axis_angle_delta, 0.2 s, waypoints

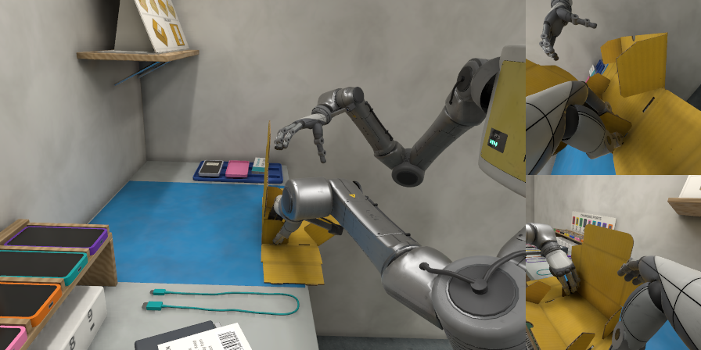R 505 -305 1004, 8 54 -84, 84 42 35, 104, tips 7 -28 125, 25 129 124, 6 130 125, -11 130 121. L 587 -57 871, 34 -23 -91, 13 97 -20, 0, tips 18 -45 133, 26 -59 136, 6 -58 135, -11 -57 131. Base. Camera 633 731 1316, -1 -94 -34, -100 0 3

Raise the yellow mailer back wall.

right position: -1.5 -3.4 -2.5; rotation: 0.63 0.18 -0.76 24.5; thumb: -0.1 -0.9 -0.8; index: 0.0 1.1 -1.0; middle: 0.0 0.9 -0.8; ring: 0.0 0.9 -0.9
left position: -0.2 -0.1 -1.3; rotation: 0.40 0.91 -0.12 0.8; thumb: 0.2 -2.3 -1.0; index: -0.4 1.6 -0.7; middle: 0.0 0.5 -0.2; ring: 0.0 0.3 -0.1
base: 0.0 0.0 0.0
